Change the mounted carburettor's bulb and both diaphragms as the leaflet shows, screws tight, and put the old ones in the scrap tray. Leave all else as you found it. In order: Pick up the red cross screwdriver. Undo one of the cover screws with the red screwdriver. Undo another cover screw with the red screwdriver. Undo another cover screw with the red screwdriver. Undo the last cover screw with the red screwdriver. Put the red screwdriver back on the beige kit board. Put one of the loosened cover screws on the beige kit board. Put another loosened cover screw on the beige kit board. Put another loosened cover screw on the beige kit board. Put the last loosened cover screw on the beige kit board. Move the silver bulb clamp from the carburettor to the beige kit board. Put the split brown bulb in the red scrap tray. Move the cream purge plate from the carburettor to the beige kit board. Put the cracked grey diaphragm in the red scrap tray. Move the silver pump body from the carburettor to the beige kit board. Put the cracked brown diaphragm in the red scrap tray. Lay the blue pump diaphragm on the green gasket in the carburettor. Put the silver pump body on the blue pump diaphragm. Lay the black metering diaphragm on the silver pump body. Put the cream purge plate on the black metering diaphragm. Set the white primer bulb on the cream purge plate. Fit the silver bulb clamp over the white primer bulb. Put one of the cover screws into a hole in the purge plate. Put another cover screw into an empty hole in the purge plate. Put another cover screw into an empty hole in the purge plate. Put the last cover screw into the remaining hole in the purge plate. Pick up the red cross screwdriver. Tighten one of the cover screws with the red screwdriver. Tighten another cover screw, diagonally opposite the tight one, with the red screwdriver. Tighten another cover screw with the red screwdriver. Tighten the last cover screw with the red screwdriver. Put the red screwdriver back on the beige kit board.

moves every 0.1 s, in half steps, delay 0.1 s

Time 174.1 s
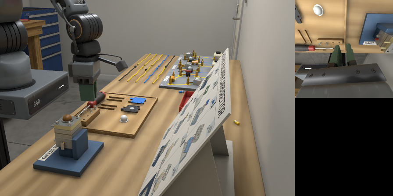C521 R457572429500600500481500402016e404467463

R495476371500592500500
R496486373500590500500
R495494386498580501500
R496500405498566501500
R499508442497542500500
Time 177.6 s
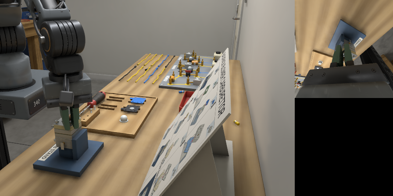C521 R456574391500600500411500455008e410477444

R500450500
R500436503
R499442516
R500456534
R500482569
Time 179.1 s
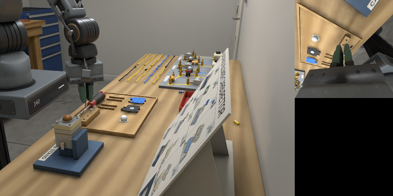C521 R454580443500600500411500455008e405466467

R500526510
R500514503
hold
hold
hold
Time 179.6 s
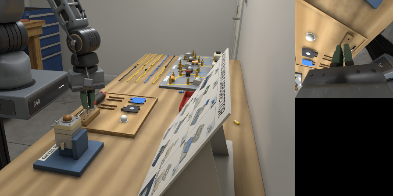C521 R454585445500600500411500455008e408467467

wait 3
R502506499501500502500
R502514499
R500516500501500502500
R500514500
R500510500
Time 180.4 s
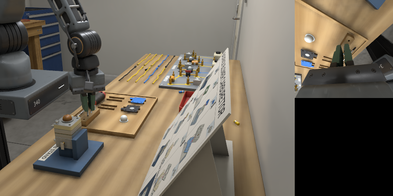C521 R454588445499600501411500455008e410469465

hold
hold
hold
R500506500
R500512500
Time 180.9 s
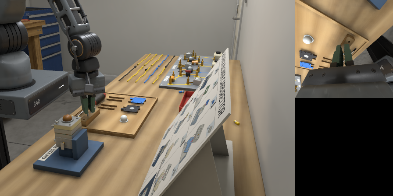C521 R454589445499600501411500455008e411469465

R500514500
R500512500
R500508500
hold
hold
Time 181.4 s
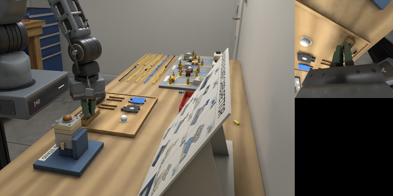C521 R454592445499600501411500455008e413470464

hold
R500500500500500500508
hold
hold
hold
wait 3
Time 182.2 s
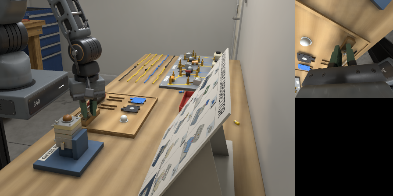C521 R454592445499600501411500455016e413470464

hold
R500498500
R499486498
R499472496500504500500
R496456476498518501500
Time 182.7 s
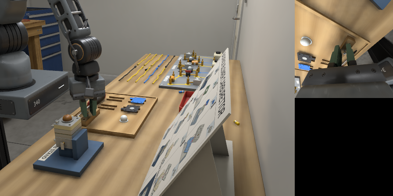C521 R454590445499600501411500455016e411469465

R491446453498538501500
R487436426500558500500
R482432408500574500500
R479438397497582500500
R478450388497588500500
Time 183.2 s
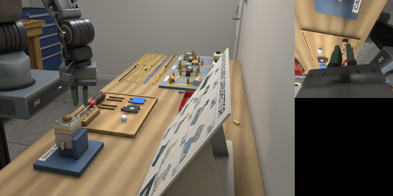C521 R451574428499600501400499501016e401466463

R477466384498592501500
R477480384498592501500
R480492395498584501500
R483500414497568500500
R489508446497542500500
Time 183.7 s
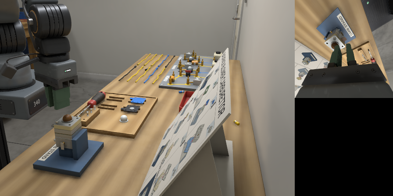C521 R445567399500600501430499571016e401470452

R496514476498520501500
R500512493
hold
hold
hold
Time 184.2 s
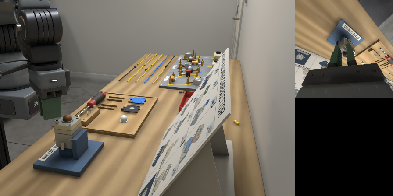C521 R444569394500600500441500580016e402471449

R500510500
R500520500
R500524500
R500522500
R500514500
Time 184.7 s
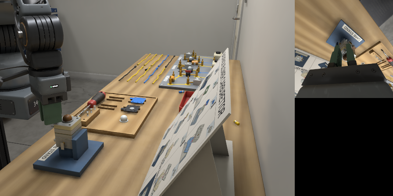C521 R445574394500600500440500580016e404472447

hold
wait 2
R500500500500500500497
hold
hold
R500500500500500500497
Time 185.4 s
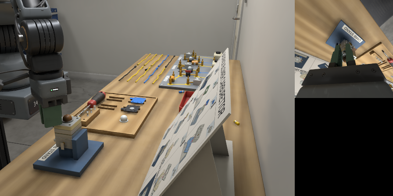C521 R445574394500600500440500580013e404473447

hold
R500500500500500500497
hold
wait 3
R500486500
R500470500
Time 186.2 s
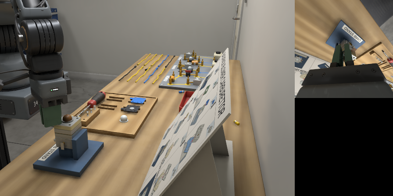C521 R445574394500600500440500580008e404472448

R501448502
R501436504
R502444528
R505466555
R509492589
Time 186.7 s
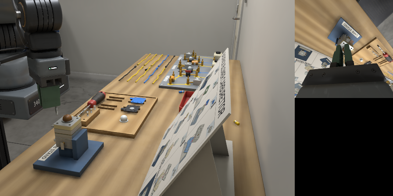C521 R445561398500600500441500580008e399467456

R514510610
R513530616
R511548610
R509568599
R509578589
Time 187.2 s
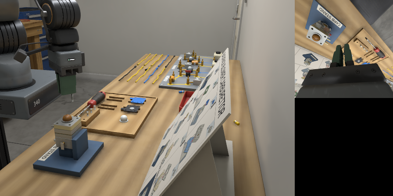C521 R447568426500600499440500580008e397464466

R507572569
R506560550
R502542528
R501530512
R500516503
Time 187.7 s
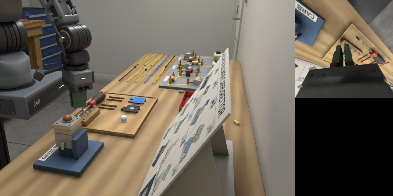C521 R449584439500600500441500580008e405467465

hold
hold
hold
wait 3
R500506500502500499500
R500514500
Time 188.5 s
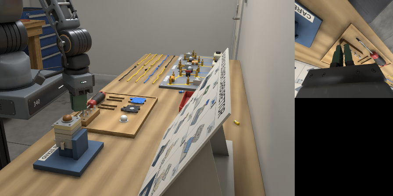C521 R449585439500600500440500580008e406467465

R499518498502500499500
R499516498
R500508500
hold
hold
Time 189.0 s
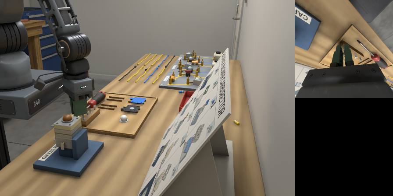C521 R448588439500600501440500580008e408468463

hold
R500506500
R500512500
R500516500
R500514500
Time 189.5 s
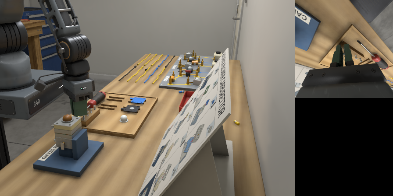C521 R449590439501600501440500580008e409469462

hold
hold
R500500500
hold
R500500500500500500508
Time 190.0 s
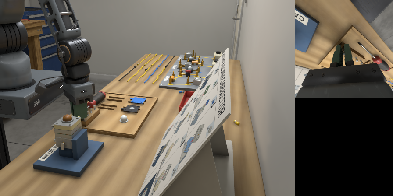C521 R449592439501600501440500580008e410469462

hold
hold
hold
hold
hold
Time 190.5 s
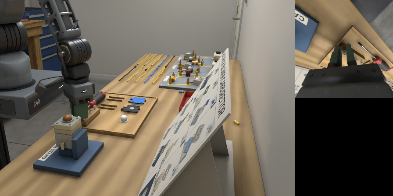C521 R449592439501600501440500580016e410469462

hold
R500488500500500500520
R500472497500496500500
R501458484500476500500
R501452470500452500500
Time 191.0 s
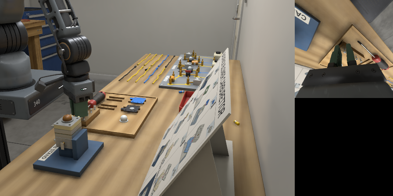C521 R449588439501600501438500579016e407468463

R503448456500428500500
R505444445499410498500
R506446439499400498500
R505450438500400500500
R505458438500400500500
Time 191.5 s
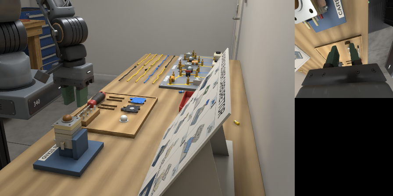C521 R450574426501600501401501517036e401466463

R503470439500398500500
R503482439497398500500
R506490439497398500500
R505494441500400500500
R503496442500402500500
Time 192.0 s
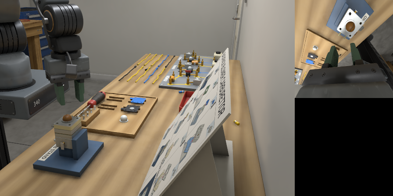C521 R451567410501600500427501432036e402468457

R504498451498418501500
R502500462497436500500
R501510477500460500500
R500516490500482500500
R502514499
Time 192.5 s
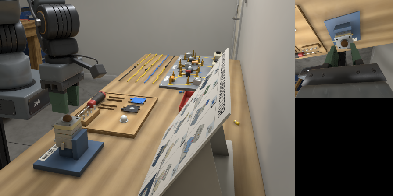C521 R452568400500600500476500403036e405471451

hold
hold
hold
R500510500
R500520500
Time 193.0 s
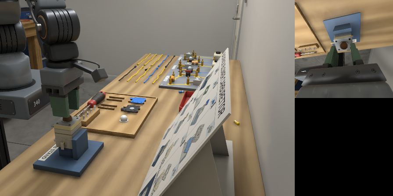C521 R452570400500600500477500403036e405471451

R498526501
R498524501
R500514500
hold
hold
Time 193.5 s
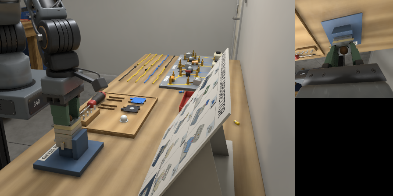C521 R452575400500600500477500403036e407473449

hold
R501500502500500500497
hold
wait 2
R499500498500498500497
hold
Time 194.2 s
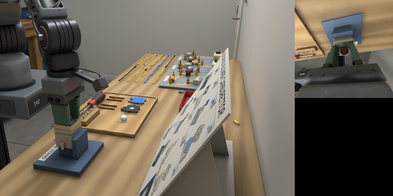C521 R452575400500600500477500403030e407473449

R500500500500500500497
hold
R500500500500500500497
hold
R500500500500500500497
hold
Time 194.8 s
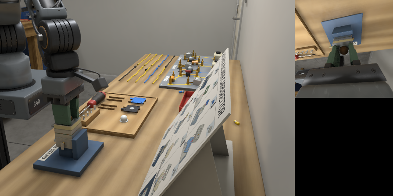C521 R452575400500600500477500403027e407473449

R500500500500500500497
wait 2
R500488500
R500472500
R501454504
R504446512
R514466541
R526498572
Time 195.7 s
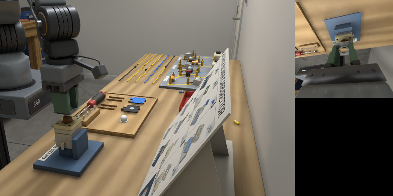C521 R452565402500600500477500403027e404469455

R535524595
R537538601
R534554601
R532568595
R530574584
